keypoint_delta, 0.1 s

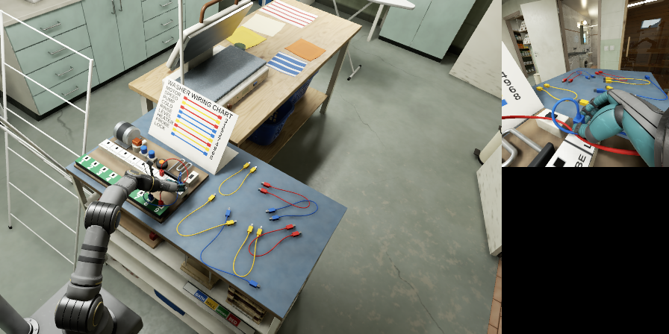R -159 1188 961, 36 66 66, 90 -5 -44, 10, tips 15 29 104, 18 52 105, 5 51 106. Base. Camera 2156, 9 73 68, 99 -12 0

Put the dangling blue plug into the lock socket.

R500500501508498496489499505t500515494i500490496m498494496 B500500500
